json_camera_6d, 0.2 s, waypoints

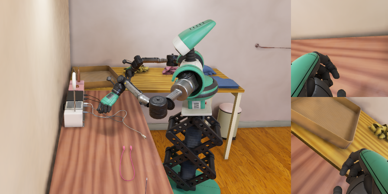R -145 -132 2279, -22 92 32, -35 -38 85, 12, tips 17 28 106, 18 66 108, 6 44 74, -10 40 66, -21 39 59. L -246 94 1705, -20 86 47, 64 -25 73, 12, tips 17 -28 107, 18 -66 108, 6 -43 74, -10 -41 66, -22 -39 59. Base. Camera 893, 7 -92 -38
{"right": {"position": [-0.145, -0.132, 2.279], "rotation": [-0.909, -0.075, -0.409, -0.353, -0.382, 0.854], "gripper": 0.012, "thumb": [0.017, 0.028, 0.106], "index": [0.018, 0.066, 0.108], "middle": [0.006, 0.044, 0.074], "ring": [-0.010, 0.040, 0.066], "little": [-0.021, 0.039, 0.059]}, "left": {"position": [-0.246, 0.094, 1.705], "rotation": [-0.744, -0.446, 0.498, 0.638, -0.251, 0.728], "gripper": 0.012, "thumb": [0.017, -0.028, 0.107], "index": [0.018, -0.066, 0.108], "middle": [0.006, -0.043, 0.074], "ring": [-0.010, -0.041, 0.066], "little": [-0.022, -0.039, 0.059]}, "base": [0.000, 0.000, 0.000]}

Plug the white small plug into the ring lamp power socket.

{"right": {"position": [-0.144, -0.133, 2.278], "rotation": [-0.912, -0.082, -0.401, -0.343, -0.381, 0.859], "gripper": 0.011, "thumb": [0.017, 0.028, 0.106], "index": [0.017, 0.066, 0.108], "middle": [0.006, 0.044, 0.074], "ring": [-0.010, 0.040, 0.066], "little": [-0.021, 0.039, 0.059]}, "left": {"position": [-0.245, 0.094, 1.705], "rotation": [-0.743, -0.447, 0.497, 0.638, -0.250, 0.729], "gripper": 0.012, "thumb": [0.017, -0.027, 0.107], "index": [0.018, -0.066, 0.108], "middle": [0.006, -0.044, 0.074], "ring": [-0.010, -0.041, 0.066], "little": [-0.021, -0.039, 0.059]}, "base": [-0.036, 0.084, 0.163]}
